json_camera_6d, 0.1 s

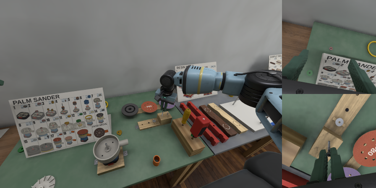R 139 90 617, 1 80 60, -87 -29 39, 8. L -603 -39 383, -16 34 93, 96 -16 22, 78. Base. Head -16 36. Camera 566, 0 -80 -59
{"right": {"position": [0.139, 0.090, 0.617], "rotation": [-0.485, 0.530, -0.696, -0.875, -0.286, 0.391], "gripper": 0.008}, "left": {"position": [-0.603, -0.039, 0.383], "rotation": [-0.228, -0.925, 0.305, 0.961, -0.163, 0.224], "gripper": 0.078}, "base": [0.000, 0.000, 0.000], "head": [-0.280, 0.637]}

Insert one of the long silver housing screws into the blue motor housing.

{"right": {"position": [0.124, 0.077, 0.593], "rotation": [-0.485, 0.528, -0.697, -0.874, -0.286, 0.392], "gripper": 0.000}, "left": {"position": [-0.603, -0.039, 0.384], "rotation": [-0.228, -0.925, 0.305, 0.961, -0.163, 0.225], "gripper": 0.078}, "base": [0.000, 0.000, 0.000], "head": [-0.279, 0.637]}
